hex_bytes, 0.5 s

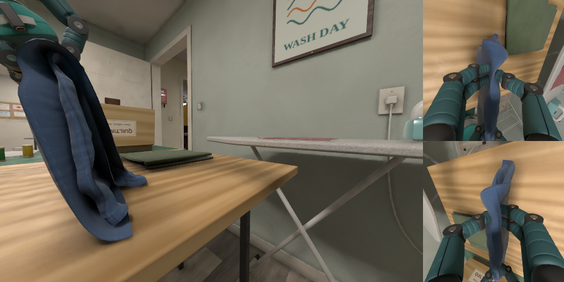R -190 -80 178, 33 89 31, -66 45 -60, 3, tips 0 -10 143, 12 10 145, -12 10 145. L -302 -80 298, 33 89 32, 64 -46 61, 3, tips 0 9 143, 12 -11 145, -12 -10 144. Base. Camera 110, 0 6 100, 100 0 0

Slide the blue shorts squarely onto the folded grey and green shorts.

7E55A068985D8167F0FFF800800800800800800800800800813A5568679E7FF7FEFFF800800800800800800800800800800800800
